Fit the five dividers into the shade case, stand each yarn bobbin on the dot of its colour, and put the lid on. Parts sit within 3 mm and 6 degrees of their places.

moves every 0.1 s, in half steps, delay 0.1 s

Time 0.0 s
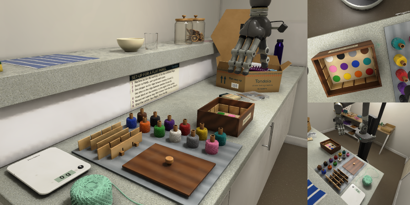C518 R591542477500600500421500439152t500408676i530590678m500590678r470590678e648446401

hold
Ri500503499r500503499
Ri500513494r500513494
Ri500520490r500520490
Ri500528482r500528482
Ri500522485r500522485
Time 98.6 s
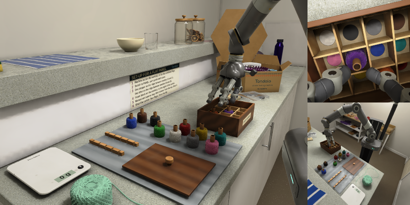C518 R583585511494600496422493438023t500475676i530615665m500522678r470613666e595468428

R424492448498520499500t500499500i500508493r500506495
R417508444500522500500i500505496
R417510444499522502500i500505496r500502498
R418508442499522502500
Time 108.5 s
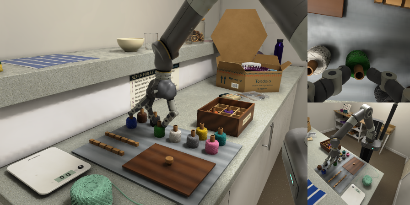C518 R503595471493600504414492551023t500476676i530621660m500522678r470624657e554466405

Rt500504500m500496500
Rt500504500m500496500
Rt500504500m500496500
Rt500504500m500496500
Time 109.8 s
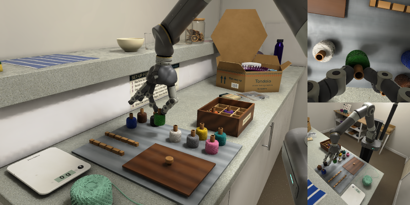C518 R503579472493600505414491551012t500481676i530616665m500516678r470612667e559461400

R569464552501522503500
R580492561502526501500
R585504564502528501500
R586506563502528501500
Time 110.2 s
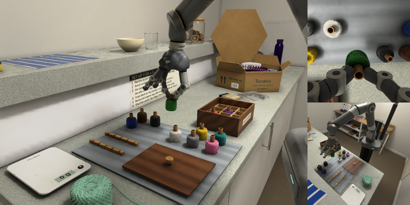C518 R518570482492599507424490564012t500481676i530613667m500516678r470609669e566458400

R587504561502528501500
R586504563502528501500
R583504563503528502500
R585504564503528502500
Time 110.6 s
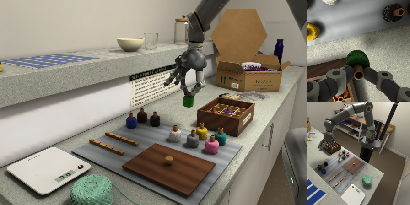C518 R537572496493599509439488579012t500481676i530613667m500516678r470609669e570459405

R586502563503526499500
R586502563503526499500
R584504562504528500500
R584504562504528500500
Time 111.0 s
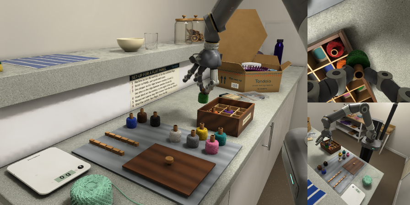C518 R556572510494599512457487589012t500481676i530613667m500516678r470609669e572462413

R584504562503528502500
R579504558503526502500
R567502548504520500500
R546500535503516499500
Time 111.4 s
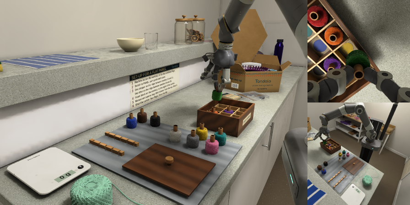C518 R575573523496599515478484596012t500481676i530613667m500516678r470609669e576467422

R522500517
hold
R500498500
hold
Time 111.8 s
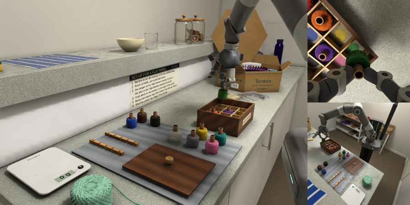C518 R582574528497599516485483597012t500481676i530613667m500516678r470609669e577469425

R500502500
R500512500501500498500
R497522501
R497538501
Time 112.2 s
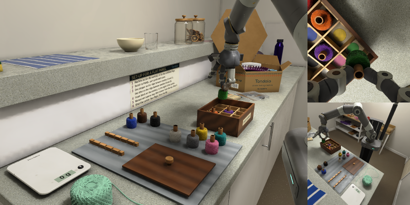C518 R582575528498599517484483597012t500481676i530613667m500516678r470609669e577469425

R500550500
R500556500
R498552499
R499544497
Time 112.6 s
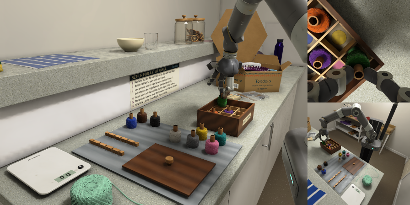C518 R581585529498599517484483597012t500481676i530613667m500516678r470609669e576473429

R500534500
R502524501
R500514500t500503499m500496499
Rt500501500i500501500m500499500
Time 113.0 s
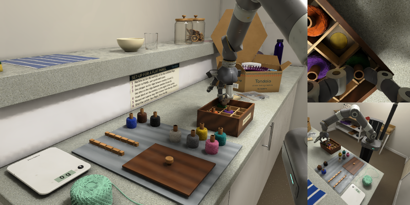C518 R581593529498599517484483597012t500481676i530613667m500516678r470609669e575476431

Rt500499500m500501500
R501500498t500498500m500502500
Rt500496500i500500501m500503500
Rt500497500
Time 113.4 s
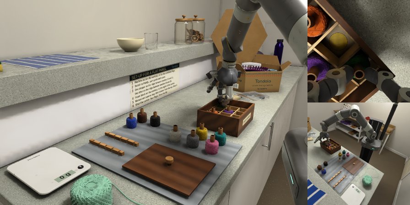C518 R581594528498599517484483597014t500480676i530613667m500518679r470609669e575476432

hold
hold
hold
Ri500501500
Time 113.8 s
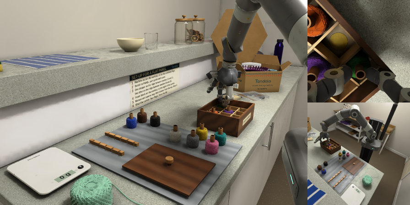C518 R581594528498599517484483597020t500478676i530612667m500520679r470609669e575476432

hold
hold
R498496503i500500501
R497492508i500501500
